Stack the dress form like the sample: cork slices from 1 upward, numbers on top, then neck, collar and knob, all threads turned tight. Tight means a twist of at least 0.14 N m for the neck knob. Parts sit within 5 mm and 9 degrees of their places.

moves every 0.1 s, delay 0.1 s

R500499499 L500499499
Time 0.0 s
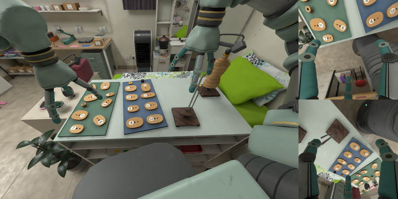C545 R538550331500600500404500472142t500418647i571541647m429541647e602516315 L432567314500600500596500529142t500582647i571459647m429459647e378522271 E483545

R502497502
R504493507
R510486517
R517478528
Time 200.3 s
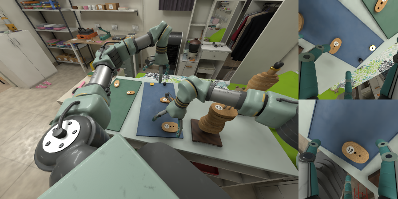C545 R526617324480598501598520494142t500418647i571541647m429541647e587548274 L516588391500600500412500547136t500612626i550471647m449471647e455547360 E543545

Rt500491495i498499499m502499499
Rt500478487i493496502m507496502
Rt500473481i492495502m508495502
Rt500479484i490494502m510494502
hold
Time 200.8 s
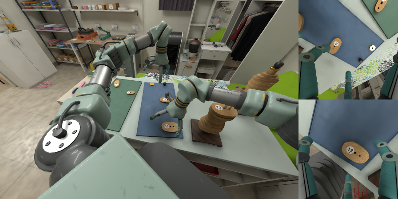C545 R526617324480598501598520494142t500399636i566538648m434538648e587548274 L516588391500600500412500547136t500612626i550471647m449471647e455547360 E543545

Ri493496500m507496500
Ri493496499m507496499
Ri493496499m507496499
Ri493496499m507496499
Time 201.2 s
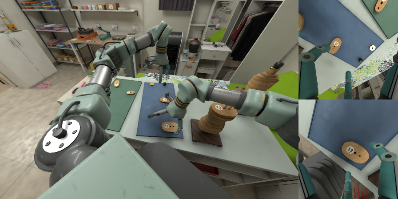C545 R526617324480598501598520494142t500388626i556532649m444532648e587548274 L516588391500600500412500547136t500612626i550471647m449471647e455547360 E543545

Ri494496499m506496499
hold
hold
hold
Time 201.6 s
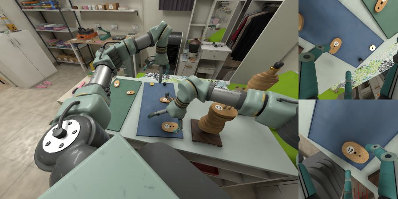C545 R526617324480598501598520494132t500388626i548527647m452527647e587548274 L516588391500600500412500547136t500612626i550471647m449471647e455547360 E543545

R500508499
R501517499501500501500
R501525499
R501525499
R500520499
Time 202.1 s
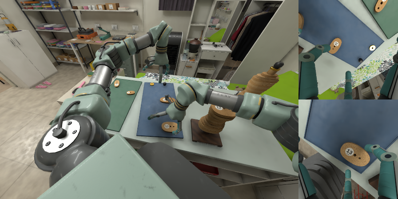C545 R526622324479598501598521494131t500388626i548527647m452527647e588551274 L516588391500600500412500547136t500612626i550471647m449471647e455547360 E543545

R500513499
R500506499
hold
hold
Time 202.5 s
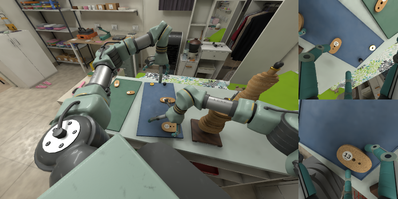C545 R527628324479598501598521494131t500388626i548527647m452527647e587555274 L516588391500600500412500547136t500612626i550471647m449471647e455547360 E543545

Ri499500499m501500499
Rm502501499
Ri491496499m500502499
Ri487493500m513493500
Rm516490500
Rm512492500
